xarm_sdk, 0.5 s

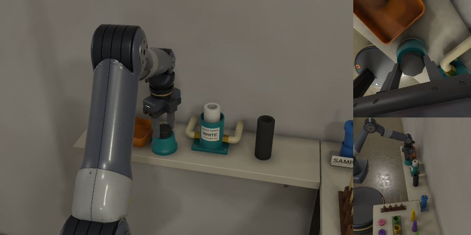R 574 148 70, 1 1 -100, 97 -26 1, 49. Camera -332 -392 789, 74 40 -54, 46 -89 -3
arm.set_servo_cartesian([573.9, 148.3, 69.9, 179.7, -0.6, 75.1])
arm.set_gripper_position(377)

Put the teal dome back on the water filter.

arm.set_servo_cartesian([573.2, 148.5, 94.3, 179.8, -0.5, 80.8])
arm.set_gripper_position(295)
